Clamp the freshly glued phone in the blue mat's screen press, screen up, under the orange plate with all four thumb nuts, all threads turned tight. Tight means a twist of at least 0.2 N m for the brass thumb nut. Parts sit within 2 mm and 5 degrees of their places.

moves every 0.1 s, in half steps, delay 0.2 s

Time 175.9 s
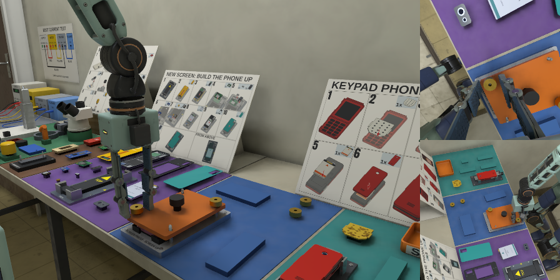C516 R465574410501600500577500563039e428429382

R500500500500532500500
R500500500500546500500
R500500500500550500500
R499500502500552500500
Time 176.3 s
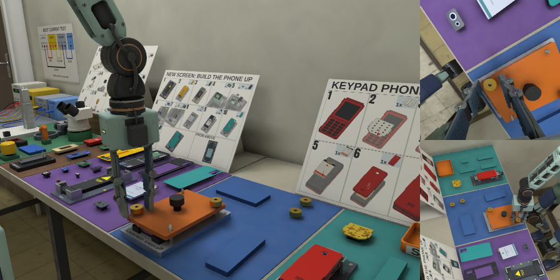C516 R465574410500600500589500545033e427430383

R500500500500552500500
R500500500500550500500
R500500500500552500500
R500500500500550500500
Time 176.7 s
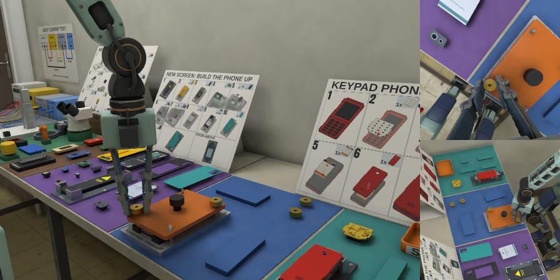C516 R465574410500600500600500509025e423431385

R500500500500536500500
R500500500500524500500
R500500500500520500500
R500500500500494500500
